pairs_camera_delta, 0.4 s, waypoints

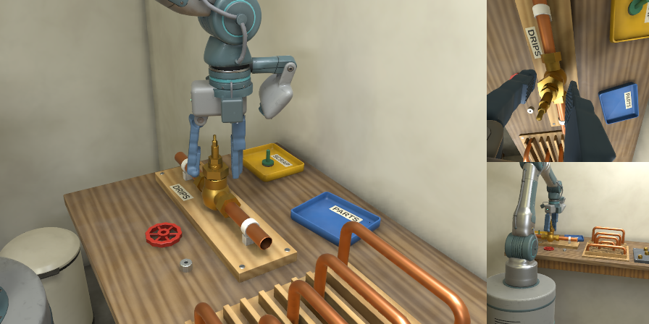R -19 11 780, 1 89 45, 100 -5 8, 53. Camera 458, 0 -89 -46

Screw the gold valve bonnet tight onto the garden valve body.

position x=-15 y=-9 z=+17 rotation rx=-0.2 ry=-51.1 rz=-25.9
